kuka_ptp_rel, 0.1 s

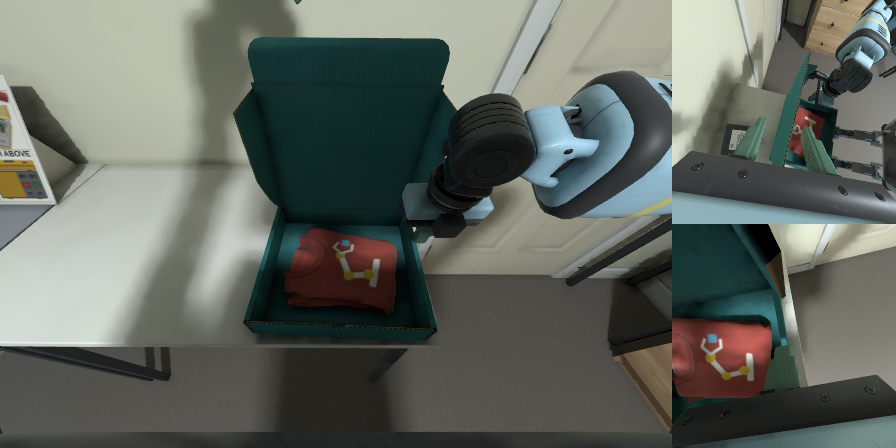R joints 135 41 -94 119 88 -87 77, 487 -156 99, 18 0 -98, 2 -100 0, 0. L joints 149 10 -67 42 114 -101 -42, 611 42 412, 2 -58 -82, -100 -2 -1, 49. Torso joints 275. Base. Head 0 49. Camera 231 0 423, 66 0 -75, 0 -100 0

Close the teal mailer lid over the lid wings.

R: PTP_REL {A1 -0.21, A2 -0.06, A3 -0.11, A4 -0.09, A5 -0.25, A6 0.13, A7 -0.02}
L: PTP_REL {A1 -0.11, A2 -0.02, A3 0.00, A4 -0.15, A5 -0.09, A6 0.03, A7 -0.20}
